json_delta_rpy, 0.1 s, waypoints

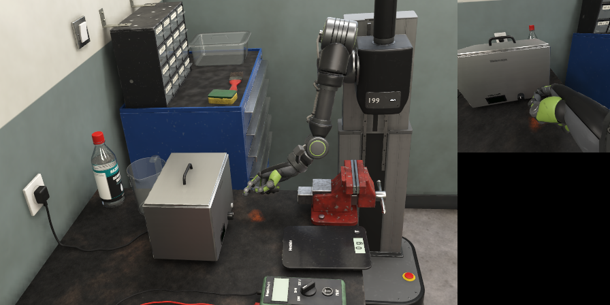R 455 -353 871, 65 -27 -71, -46 -88 -9, 0, tips 34 71 87, 30 104 107, 6 47 62, -12 43 57, -27 42 53. Camera 1613 -182 1668, -86 -19 -48, -16 98 -9

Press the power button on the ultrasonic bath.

{"arm": {"position": {"x": -7.6, "y": -7.3, "z": -20.5}, "rotation": {"roll": 2.5, "pitch": 6.6, "yaw": -3.2}, "thumb": {"thumb_x": 0.4, "thumb_y": 0.1, "thumb_z": 0.7}, "index": {"index_x": 0.0, "index_y": 1.0, "index_z": -0.3}, "middle": {"middle_x": 0.0, "middle_y": -0.4, "middle_z": -0.1}, "ring": {"ring_x": 0.0, "ring_y": -0.2, "ring_z": 0.5}, "little": {"little_x": 0.0, "little_y": -0.1, "little_z": 0.9}}}
